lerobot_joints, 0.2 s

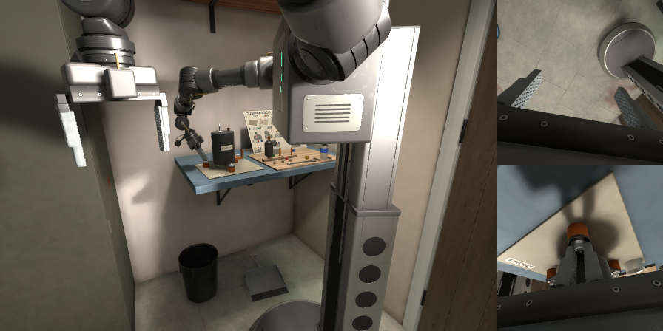R joints 88 6 118 66 69 36 11, 456 -519 56, -46 -5 -89, 9 -100 1, 13. L joints 135 44 -126 133 -67 22 -53, 402 300 282, 0 -1 -100, -73 -69 0, 110. Torso joints 796. Base. Camera 206 650 356, 2 -96 -28, -100 -1 -3
{"right_j1.pos": 88.1, "right_j2.pos": 6.5, "right_j3.pos": 117.9, "right_j4.pos": 66.2, "right_j5.pos": 68.7, "right_j6.pos": 36.1, "right_j7.pos": 11.5, "right_grip.pos": 11, "left_j1.pos": 135.3, "left_j2.pos": 43.8, "left_j3.pos": -125.6, "left_j4.pos": 133.2, "left_j5.pos": -67.1, "left_j6.pos": 21.5, "left_j7.pos": -53.1, "left_grip.pos": 100, "t1.pos": 795.9, "forward.pos": 0.0, "left.pos": 0.0, "turn_left.pos": 0.0}

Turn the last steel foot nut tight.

{"right_j1.pos": 92.0, "right_j2.pos": 18.7, "right_j3.pos": 132.2, "right_j4.pos": 60.4, "right_j5.pos": 68.4, "right_j6.pos": 44.7, "right_j7.pos": 35.8, "right_grip.pos": 0, "left_j1.pos": 135.4, "left_j2.pos": 43.9, "left_j3.pos": -125.6, "left_j4.pos": 133.2, "left_j5.pos": -67.1, "left_j6.pos": 21.6, "left_j7.pos": -53.0, "left_grip.pos": 100, "t1.pos": 795.6, "forward.pos": -0.1, "left.pos": 0.0, "turn_left.pos": 0.0}
